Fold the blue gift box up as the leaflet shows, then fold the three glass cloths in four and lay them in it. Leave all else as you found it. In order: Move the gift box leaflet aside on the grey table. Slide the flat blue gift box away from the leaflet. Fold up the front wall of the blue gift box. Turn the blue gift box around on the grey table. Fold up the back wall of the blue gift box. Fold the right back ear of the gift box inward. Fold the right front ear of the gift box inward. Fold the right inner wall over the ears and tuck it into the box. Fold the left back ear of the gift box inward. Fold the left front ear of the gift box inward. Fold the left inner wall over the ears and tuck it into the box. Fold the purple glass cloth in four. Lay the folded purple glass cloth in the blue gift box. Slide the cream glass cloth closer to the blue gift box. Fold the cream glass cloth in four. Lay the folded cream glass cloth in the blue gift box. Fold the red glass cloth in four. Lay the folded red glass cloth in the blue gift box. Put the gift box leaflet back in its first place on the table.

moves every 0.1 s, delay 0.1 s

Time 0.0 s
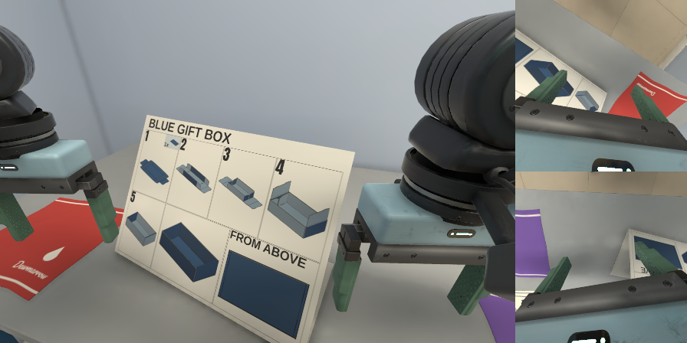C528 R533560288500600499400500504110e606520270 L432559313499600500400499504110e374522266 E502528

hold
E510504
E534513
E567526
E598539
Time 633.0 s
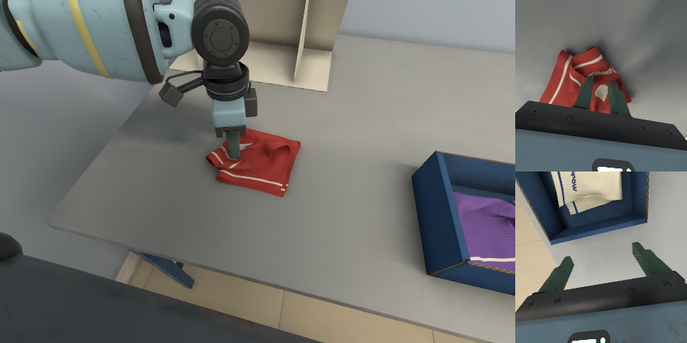C555 R641567269500600500524500597101e636535196 L485592327500600493490507599026e410531312 E514555

L500503496
L500504496499500500506
L500504496
L500504496499500500505
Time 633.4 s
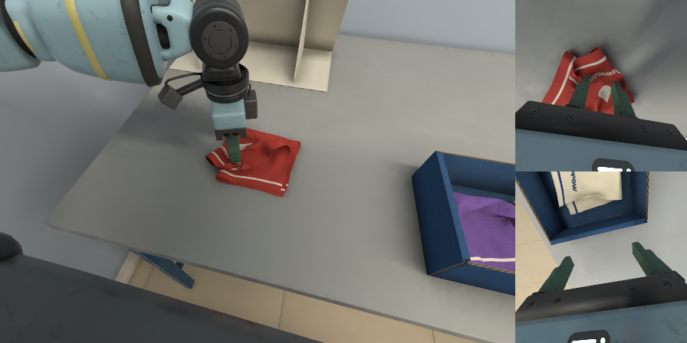C555 R641567269500600500524500597101e636535196 L485592325501600493490507599037e410531312 E514555

L500504495
L500504496499500501506
L500504496
L500504496499500500505
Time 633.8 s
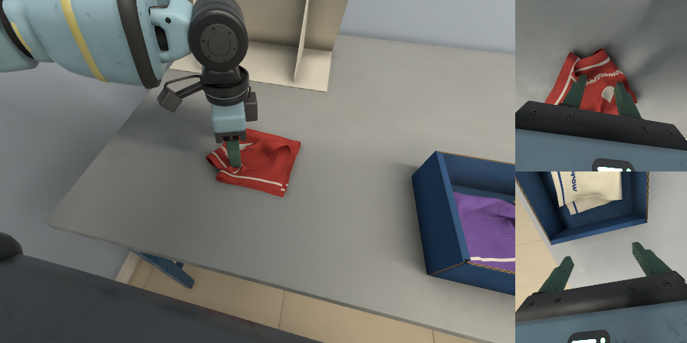C555 R641567269500600500524500597101e636535196 L485592324500600494490506599048e410530312 E514555

L500504495
L500504496499500500506
L500503495
L500504496499500501506
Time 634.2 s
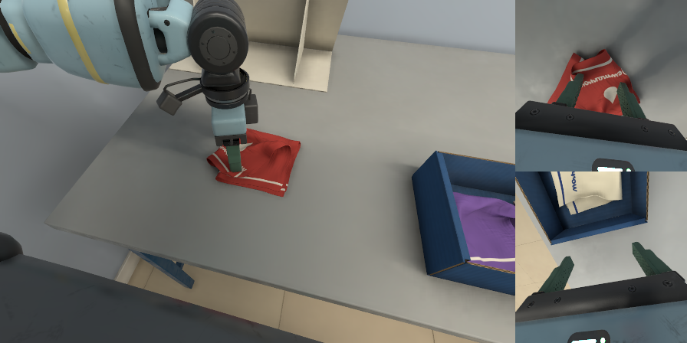C555 R641567269500600500524500597101e636535196 L486592323501600494490506599059e409530312 E514555

L500504496
L500504496499500500505
L500503495
L500504496499500500506
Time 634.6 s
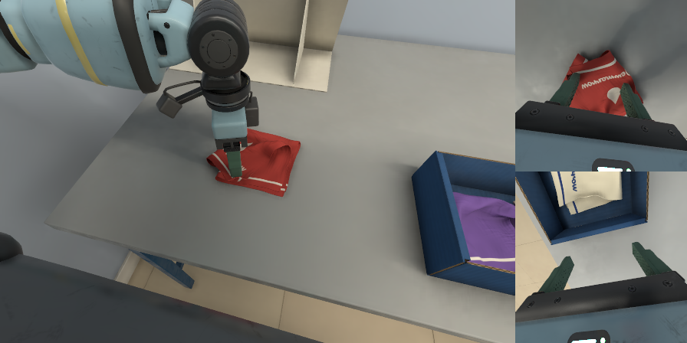C555 R641567269500600500524500597101e636535196 L486592321500600495490505599070e409530312 E514555

L500504496
L500503496498500500505
hold
L500504499
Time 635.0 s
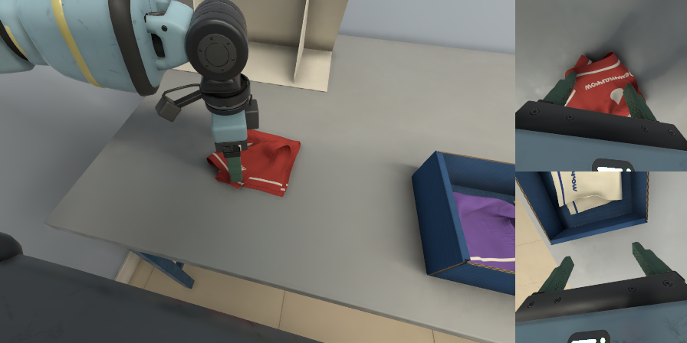C555 R641567269500600500524500597101e636535196 L486592320501600495490505599082e409530312 E514555

hold
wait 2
L500498500500500500500
L500495499500499501497
L500490498500498501500
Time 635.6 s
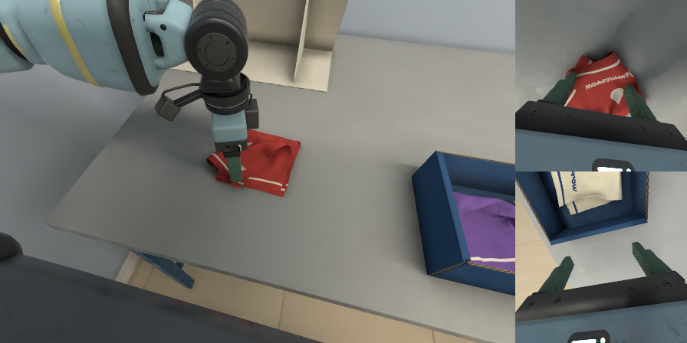C555 R641567269500600500524500597101e636535196 L486591320500600496490504599081e409530312 E514555

L501485498500496500490
L501487497501492501494
L501492495502489501495
L502496494502487501500
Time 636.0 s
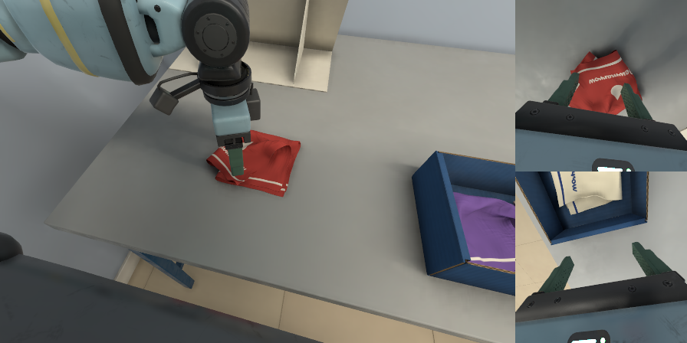C555 R641567269500600500524500597101e636535196 L486586319499600497480503598072e410527312 E514555

L502498494502486501488
L501499494502486501500
L501499494502486501493e503494500
L502499493502487502500e505493500
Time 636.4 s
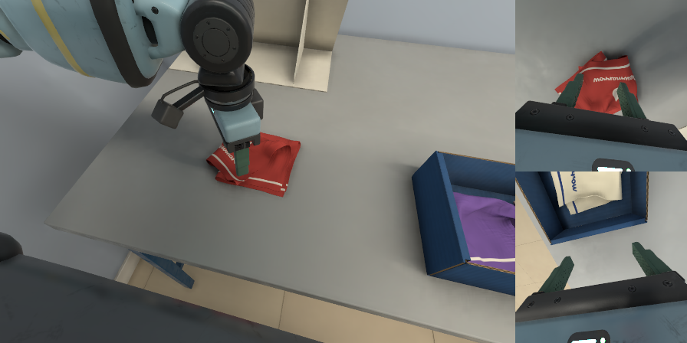C555 R641567269500600500524500597101e636535196 L487585316498600500460499592053e410526312 E514555

L502499493502487502493e505493500
L501500494502486501500
L501499493502486501492
L501499493502487501500
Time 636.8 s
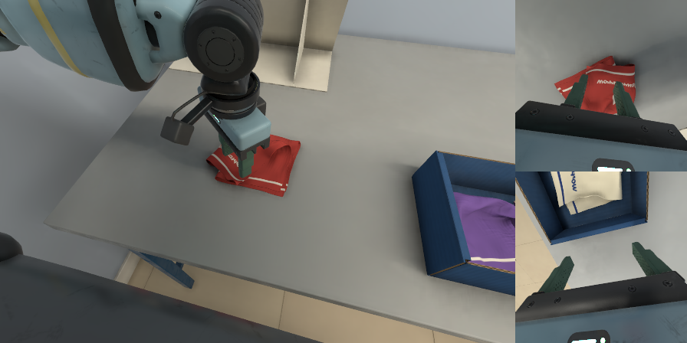C555 R641567269500600500524500597101e636535196 L487585313496600503442495581038e412523312 E514555

L502499494502487501497
L501499495502490501500
L501499496501493501500
hold
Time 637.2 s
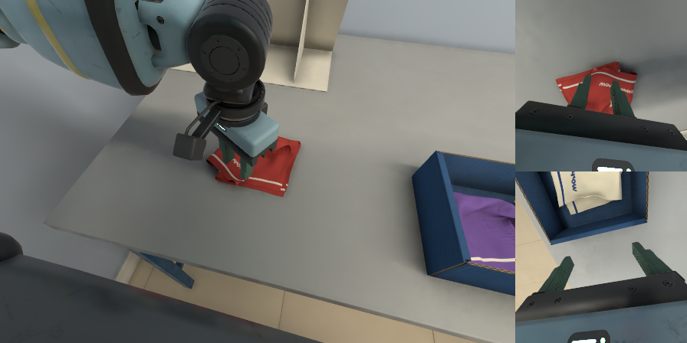C555 R641567269500600500524500597101e636535196 L488584310494600506429492570033e414521312 E514555

hold
L500501500500500500500
hold
L500500500
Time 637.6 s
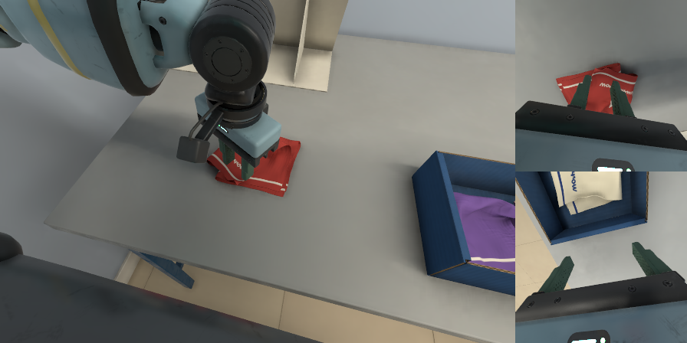C555 R641567269500600500524500597101e636535196 L488584310493600505428491569033e415521312 E514555

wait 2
L500500500499504500500
L500501499498508499500
L499501499497513498500
L499501498497516498500
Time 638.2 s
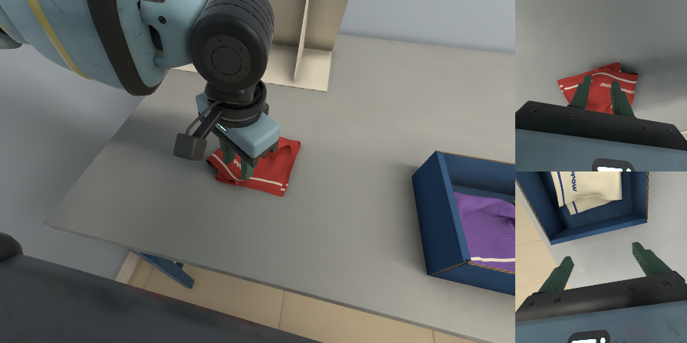C555 R641567269500600500524500597101e636535196 L488584310494600504432493573033e414522312 E514555

L500501498497517498500e496501499
L500501498496517498500
L500501498496518498500
L500501498496518498500
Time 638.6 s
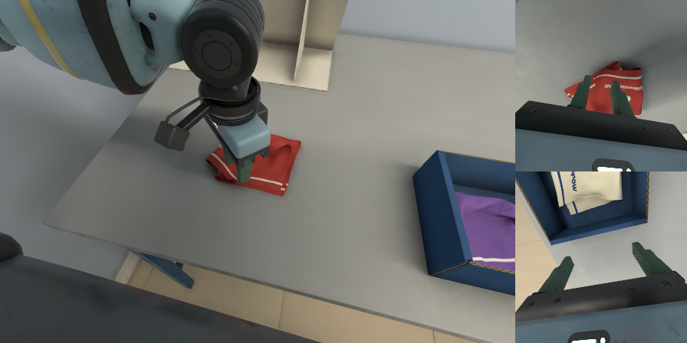C555 R641567269500600500524500597101e636535196 L488584309498600500452499588033e412523311 E514555

L499502498496517499500
L499501498496517499500
L500501498496517498500
L500502498496516498500
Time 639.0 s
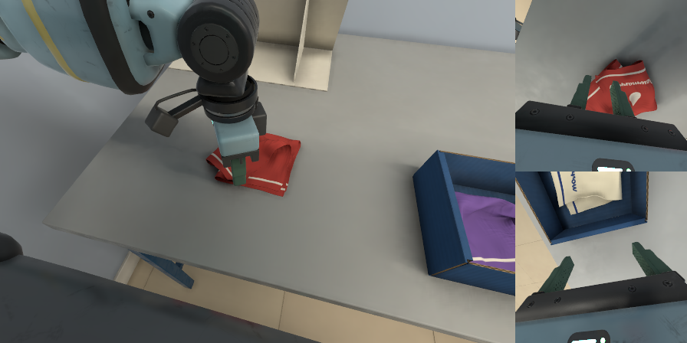C555 R641567269500600500524500597101e636535196 L488585308499600494478506597033e411526312 E514555

L499507498497512498500
L500511499499507499500e498503500
L500511500499504500500
L500508500
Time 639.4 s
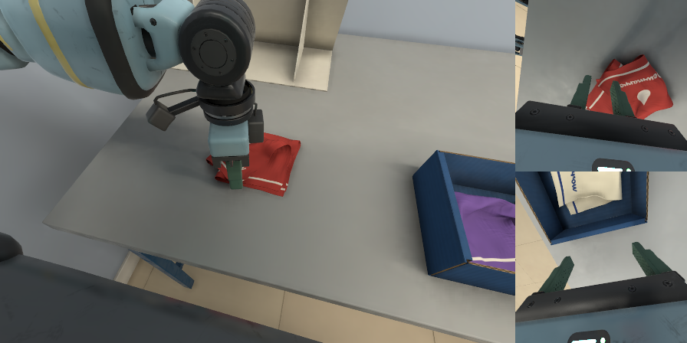C555 R641567269500600500524500597101e636535196 L487588307500599489496510599033e410529312 E514555

L500505500500500500500
hold
hold
hold
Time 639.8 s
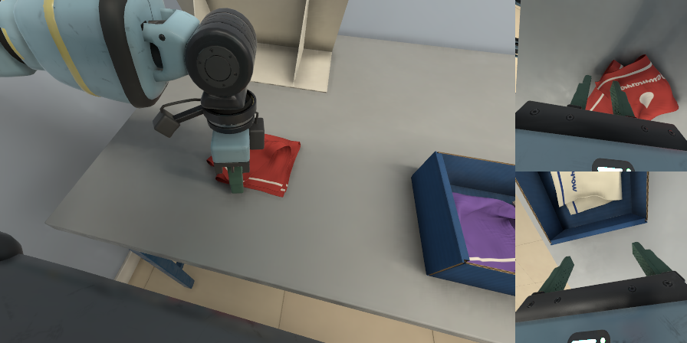C555 R641568269500600500524500597101e636535196 L488591308500599489497511599033e411530312 E514555

L500500501
L500500502500500500495
L499500503
L499501503500500500492
L500501503
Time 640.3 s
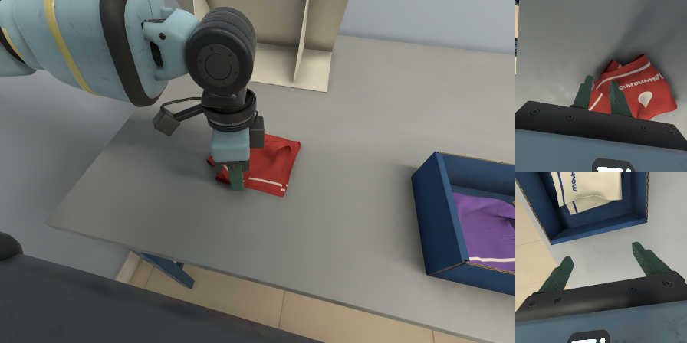C555 R641568269500600500524500597101e636535196 L487591308500599489498511599028e411530312 E514555

L500500503500500500495
L500500503
L500500503500500500494
L500501503
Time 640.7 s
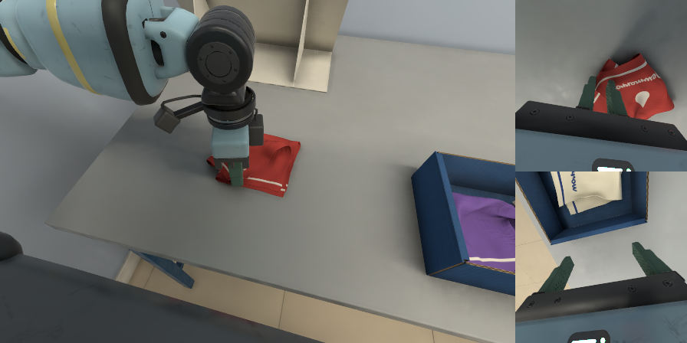C555 R641568269500600500524500597101e636535196 L487591310500599489498511599019e410531312 E514555

L500501503500500500496
L500500503
L500500503
hold
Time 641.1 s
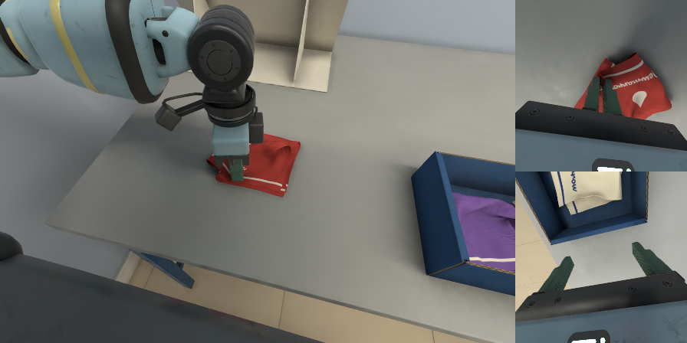C555 R641568269500600500524500597101e636535196 L487591311500599489498511599008e411531312 E514555

hold
L500500500500500500495
hold
hold
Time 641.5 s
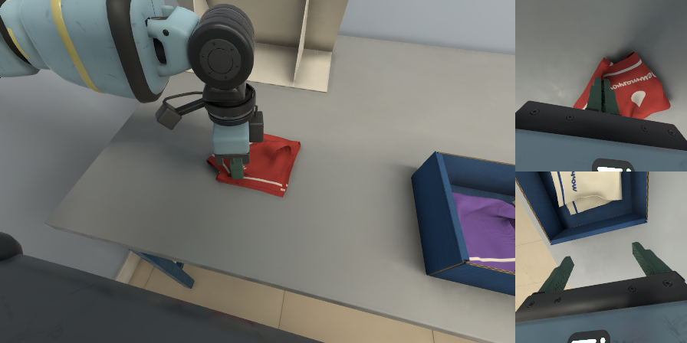C555 R641568269500600500524500597101e636535196 L487591312500599489498511599002e411531312 E514555

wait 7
L502496500503498500500
L504491500506496500500
L504489499507495501500
L504491500506495501500
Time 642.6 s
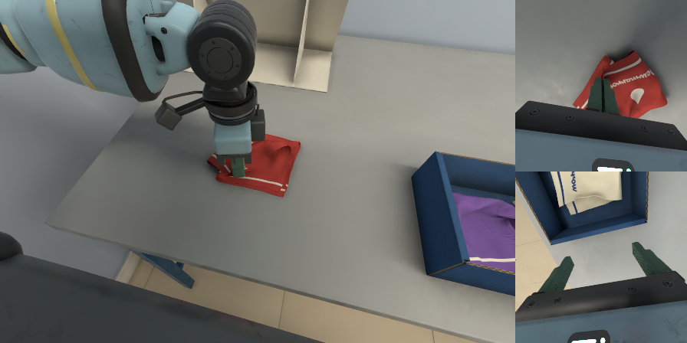C555 R641568269500600500524500597101e636535196 L488589312500600493494507600002e411529312 E514555

L503495500504497500500
L501498500
hold
hold
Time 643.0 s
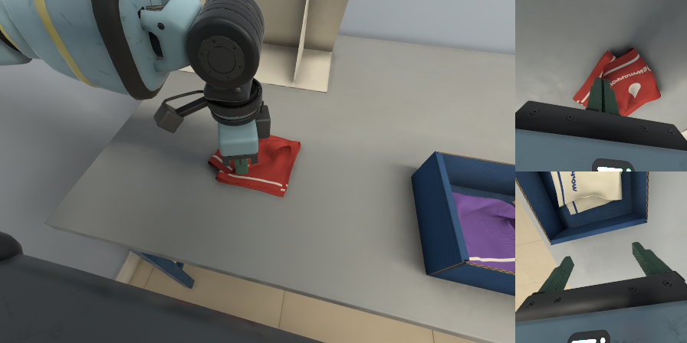C555 R641568269500600500524500597101e636535196 L489587311500600500490500599002e412527312 E514555

L502500500501498501500
L505499500503496501500
L508499499505494501500
L510499499506493501500
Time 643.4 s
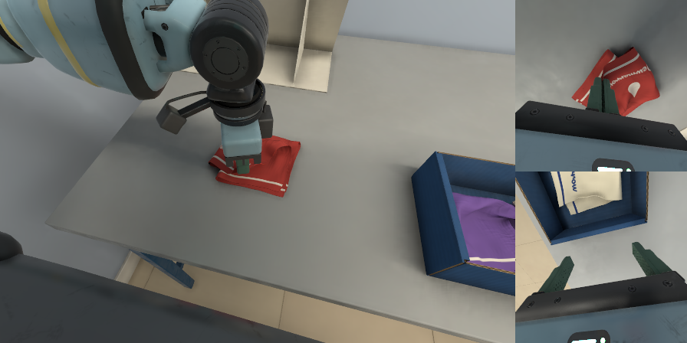C555 R641568269500600500524500597101e636535196 L490587312499600502487498599002e414526313 E514555

L511498499507493502500
L510498499507492502500
L510498499507492501500
L510499498507492502500e519491500
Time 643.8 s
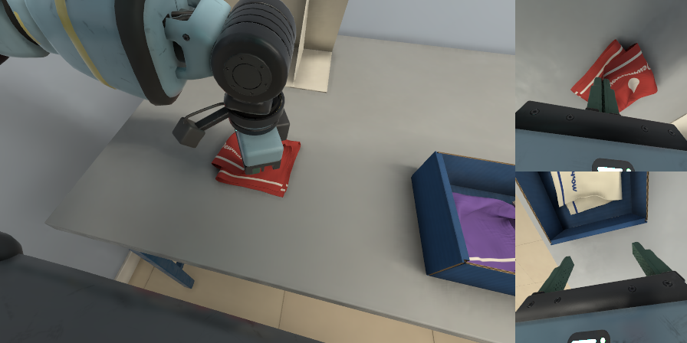C555 R641568269500600500524500597101e636535196 L495586311496599512476488596002e421524313 E514555

L510502497507492502500e520492500
L510503497507493503500e522495500
L509503497507493503500e523494499
L509504496507493503500
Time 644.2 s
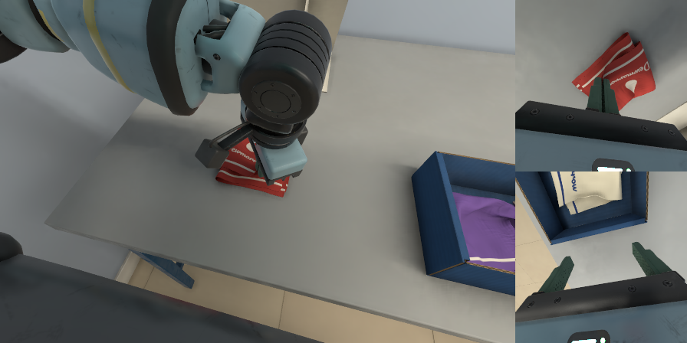C555 R641567269500600500524500597101e636535196 L499586310491597522466476591002e429520313 E514555

L509505496507494503500
L508507497506495503500
L505506498504497502500
L503504498503499501500
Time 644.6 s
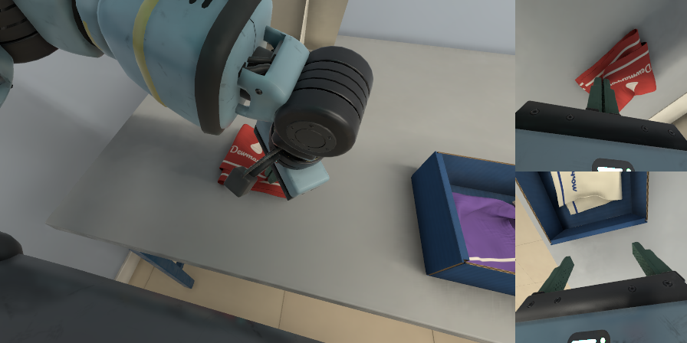C555 R641568269500600500524500597101e636535196 L503588309484594531459465584002e439519312 E514555

hold
L500501500
hold
hold
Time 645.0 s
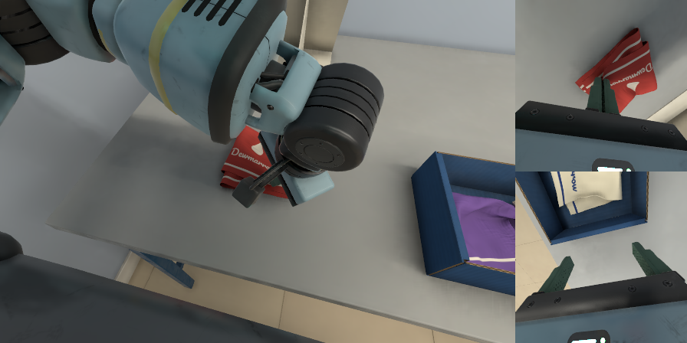C555 R641568269500600500524500597101e636535196 L504590308483593533458463583002e442519312 E514555

hold
L501500498498500499510
L501499497494500497515
L502499497491500496500
L503500496490500495508
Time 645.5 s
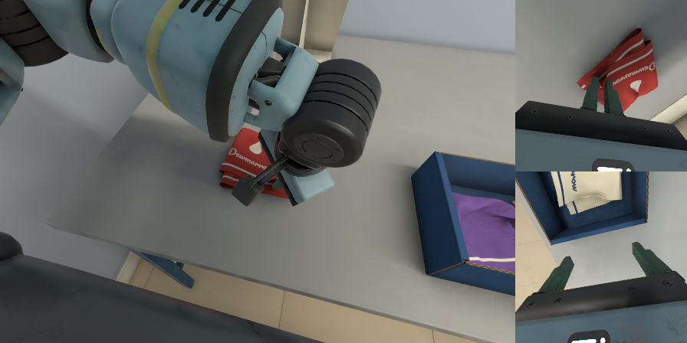C555 R641568269500600500524500597101e636535196 L504590307485594529458467584017e440520313 E514555

L503500493489500494500
L504501491488500494506
L506502489489500494500
L507502487490500494505
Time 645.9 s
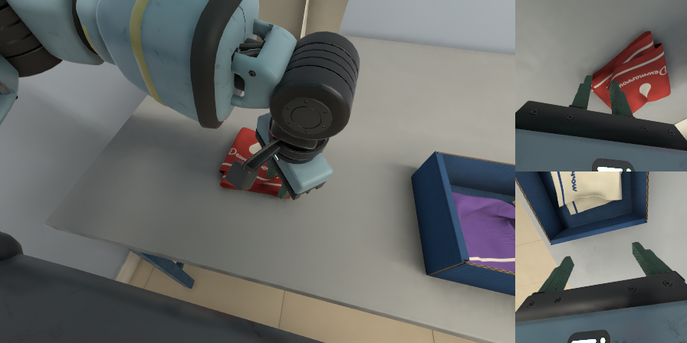C555 R641568269500600500524500597101e636535196 L505590305492599513456485588031e435524314 E514555

L507501485492500496500
L508500484494500497505
L508497485495499498500
L506493489497498498500
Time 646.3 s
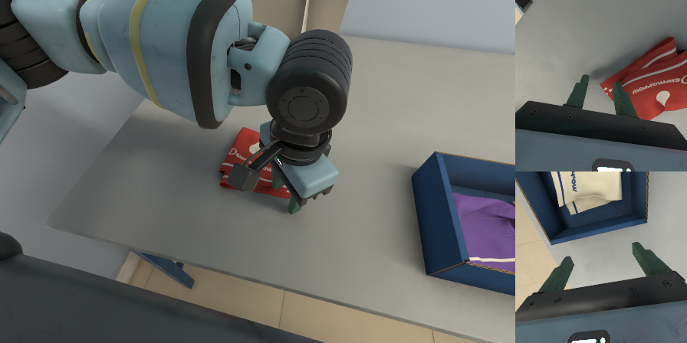C555 R641568269500600500524500597101e636535196 L509590298499600500455499589041e434528314 E514555

L503488494499498499500e501492499
L500484499501497501503e501486498
L498483502501496501500
L497484505501495501500
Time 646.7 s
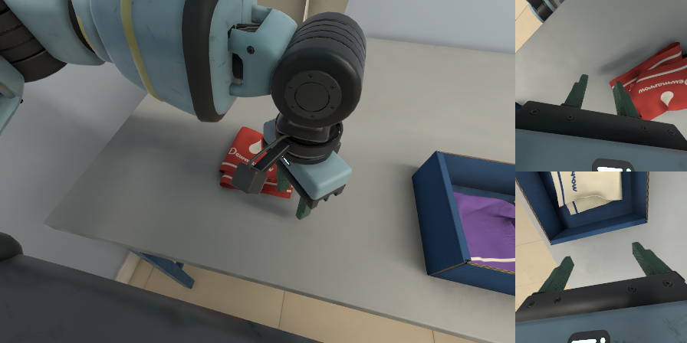C555 R641567269500600500524500597101e636535196 L510585295500600498452502588044e435525314 E514555

L494489508501493501500
L492493512500492500504
L490496513500492499500
L490497514500492500500
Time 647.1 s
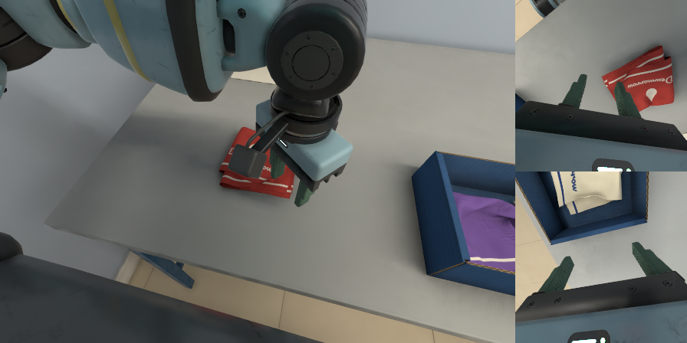C555 R641567269500600500524500597101e636535196 L508580299500600499443500582048e432522313 E514555

L490497514500491500500
L490498513499491500505
L490498513499491500500
L490497513500491500500
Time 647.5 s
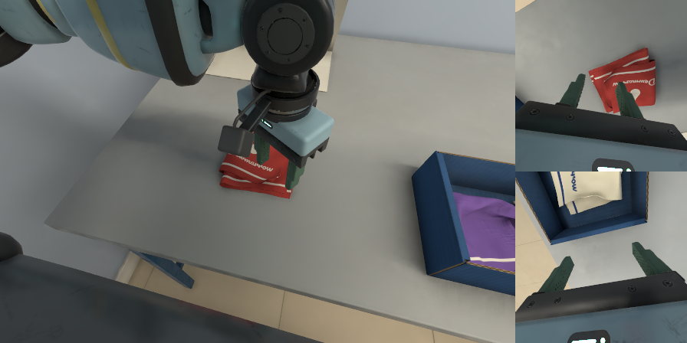C555 R641567269500600500524500597101e636535196 L503578305500600499433501574053e426522313 E514555

L490497514500492500500
L490497514500492499504e487498498
L490497513500491499500e489497498
L490496513500491500500e490498498
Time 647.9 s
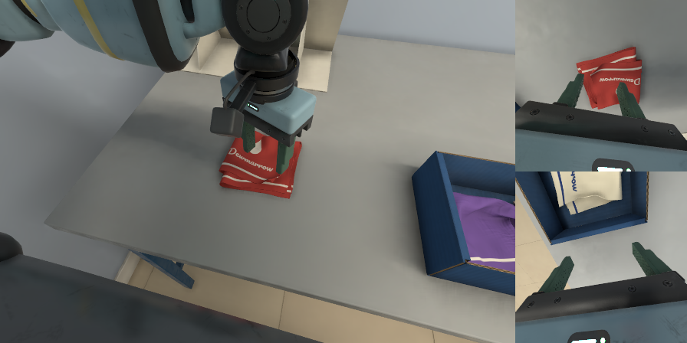C555 R641567269500600500524500597101e636535196 L499577311501600498424502565057e421522313 E514555

L490497514500491500500e491498498
L490498514499491500504
L490496514500492499500
L490497512500492500500
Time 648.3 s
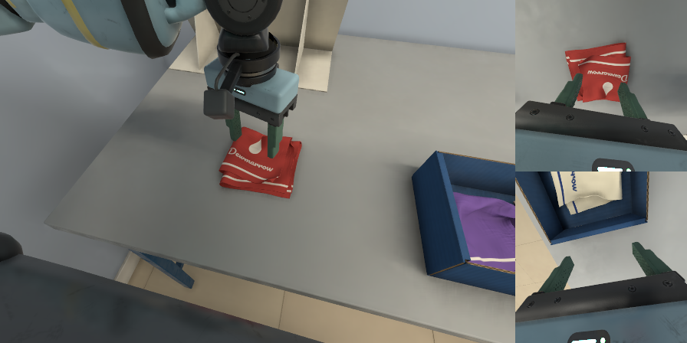C555 R641567269500600500524500597101e636535196 L495576317502600498416503553061e416521312 E514555

L492498510500493500500
L495499507500496500500
L498500504500498500500
hold
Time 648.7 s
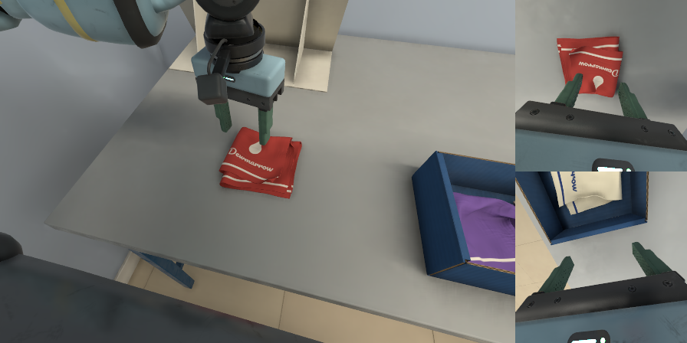C555 R641567269500600500524500597101e636535196 L491575321503600498411503545061e413521311 E514555

hold
hold
L498504500500498500500
L496508501500497500500
L494513503500496499500
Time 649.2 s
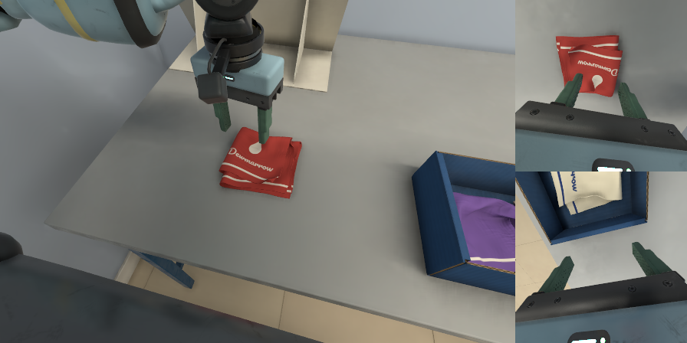C555 R641567269500600500524500597101e636535196 L491575321503600498410503543061e413522311 E514555

L493516503500494499500
L492518503499494500500
L493518503500495500500
L496519502500496500500e497505500
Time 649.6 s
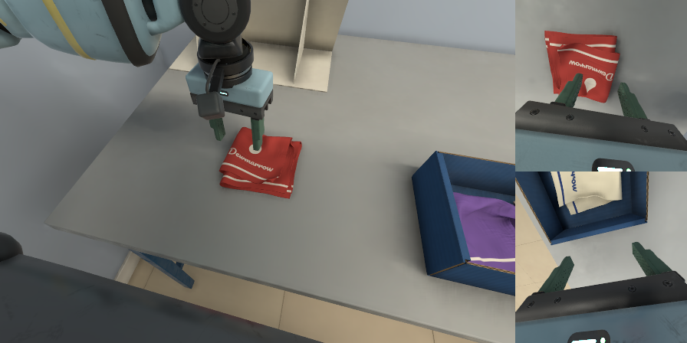C555 R641567269500600500524500597101e636535196 L488582323503600498407504536061e410525311 E514555

L498519501
L500515501
L500510500
L500505500
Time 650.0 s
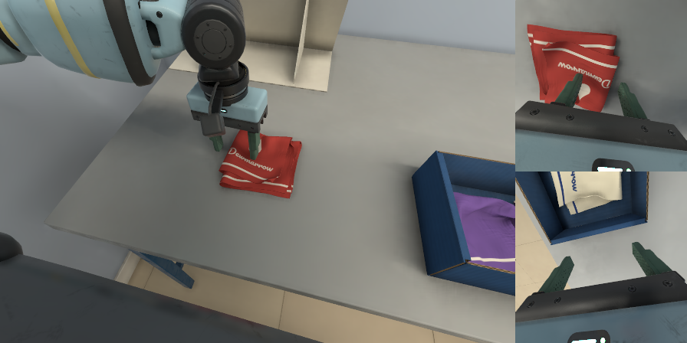C555 R641567269500600500524500597101e636535196 L486590323503600498406504533061e409528312 E514555

hold
hold
hold
L500501500
L500502500
